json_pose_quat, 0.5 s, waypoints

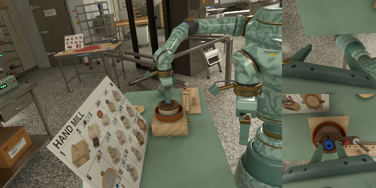R 528 -40 162, 0 0 -100, 7 -100 0, 40. L 334 331 219, 0 0 -100, -39 -92 0, 108. Base. Camera 582 825 598, 8 -91 -41, -99 -2 -14
{"right": {"position": [0.528, -0.040, 0.162], "rotation": [0.001, -0.999, -0.037, 0.000], "gripper": 0.040}, "left": {"position": [0.334, 0.331, 0.219], "rotation": [0.002, -0.980, 0.198, 0.001], "gripper": 0.108}, "base": [0.000, 0.000, 0.000]}

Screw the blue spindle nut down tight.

{"right": {"rotation": [0.000, -0.999, -0.035, 0.000], "gripper": 0.019}, "left": {"position": [0.335, 0.331, 0.220]}}
